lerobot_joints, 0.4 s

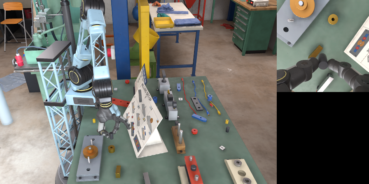R joints 28 21 -36 114 19 51 -124, 364 -470 231, 4 4 -100, 66 75 5, 14, tips 0 -19 176, 30 106 172, 0 18 178, -30 95 176. Torso joints 558. Base. Camera 661 -1439 1103, -13 84 -53, 99 13 -2
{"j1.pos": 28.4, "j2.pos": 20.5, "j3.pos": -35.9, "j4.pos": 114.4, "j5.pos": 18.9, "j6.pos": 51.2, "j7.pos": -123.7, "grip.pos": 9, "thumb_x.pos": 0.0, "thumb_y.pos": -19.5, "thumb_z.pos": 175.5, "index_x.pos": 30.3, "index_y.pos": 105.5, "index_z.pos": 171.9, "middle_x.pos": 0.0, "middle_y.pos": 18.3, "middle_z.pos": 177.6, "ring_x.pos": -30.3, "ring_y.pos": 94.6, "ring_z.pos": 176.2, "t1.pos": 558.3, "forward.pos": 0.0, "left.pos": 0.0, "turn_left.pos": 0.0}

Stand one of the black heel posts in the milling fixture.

{"j1.pos": 39.6, "j2.pos": 26.9, "j3.pos": -33.8, "j4.pos": 115.3, "j5.pos": 24.2, "j6.pos": 45.6, "j7.pos": -135.6, "grip.pos": 0, "thumb_x.pos": 0.0, "thumb_y.pos": -8.8, "thumb_z.pos": 171.5, "index_x.pos": 30.3, "index_y.pos": 108.9, "index_z.pos": 170.0, "middle_x.pos": 0.0, "middle_y.pos": 1.8, "middle_z.pos": 171.3, "ring_x.pos": -30.3, "ring_y.pos": 95.4, "ring_z.pos": 176.0, "t1.pos": 558.5, "forward.pos": 0.0, "left.pos": 0.0, "turn_left.pos": 0.0}
